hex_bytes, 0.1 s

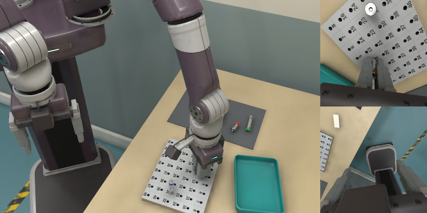R -222 514 436, 0 100 0, -96 0 -29, 94. L 94 688 482, 0 100 0, -39 0 92, 12. Camera 722, -1 70 72, 100 1 0

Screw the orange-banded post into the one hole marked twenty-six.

8008008008008008000007FC8047FE7FE80055DFFF
